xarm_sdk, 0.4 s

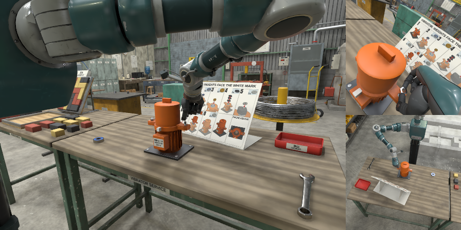R 492 -129 993, -6 20 -98, 95 31 1, 5, tips 18 32 107, 18 58 109, 7 45 62, -10 43 56, -22 42 51. Base. Camera -140 -499 1190, 81 54 -23, 55 -83 -4
arm.set_servo_cartesian([492.3, -129.0, 992.5, 179.7, -12.1, 108.2])
arm.set_gripper_position(41)
arm.move_thumb(17.9, 32.2, 106.7)
arm.move_index(18.1, 58.4, 108.7)
arm.move_middle(6.6, 45.3, 62.3)
arm.move_ring(-10.2, 42.6, 55.9)
arm.move_little(-22.0, 42.0, 50.9)
base.move(0.0, 0.0, 0.0)

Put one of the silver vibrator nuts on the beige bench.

arm.set_servo_cartesian([493.8, -145.7, 999.7, 179.8, -12.2, 102.3])
arm.set_gripper_position(0)
arm.move_thumb(18.2, 40.4, 102.4)
arm.move_index(20.1, 47.3, 102.5)
arm.move_middle(6.6, 44.5, 62.9)
arm.move_ring(-10.3, 42.8, 55.6)
arm.move_little(-21.3, 41.1, 51.5)
base.move(0.1, 0.1, 0.0)
